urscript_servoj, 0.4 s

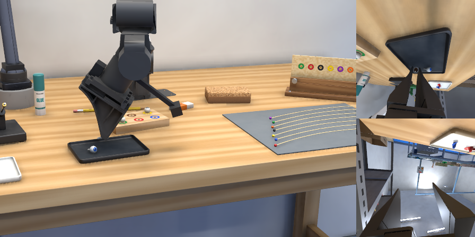R joints 0 -49 169 -20 86 -19, 356 -301 122, 98 8 -18, -13 94 -31, 75. L joints 25 30 88 67 57 -98, 383 87 33, -29 -46 -84, 85 -53 0, 13. Camera 1416 -319 421, -84 46 -31, 47 88 2
servoj([0.0022, -0.8512, 2.9510, -0.3453, 1.4950, -0.3350]) # right
rq_move(0) # right
servoj([0.4377, 0.5202, 1.5338, 1.1681, 0.9991, -1.7166]) # left
rq_move(212) # left

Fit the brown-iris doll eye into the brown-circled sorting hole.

servoj([0.5713, 0.3578, 1.7057, 1.1383, 1.2111, -1.7021]) # left
rq_move(222) # left
